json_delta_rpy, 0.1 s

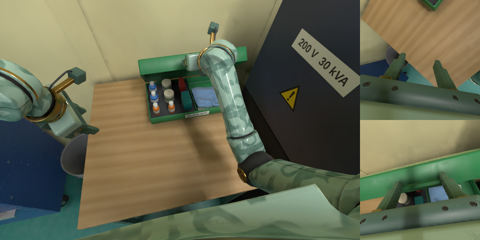R 613 -175 240, 81 0 -59, 0 -100 0, 80. L 418 187 243, 35 -11 -93, -85 -46 -26, 60. Base. Head -11 56. Camera 124 -14 617, 55 -11 -83, -20 -98 0

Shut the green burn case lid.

{"right": {"position": {"x": -5.6, "y": -0.2, "z": -5.1}, "grip": 0.68}}
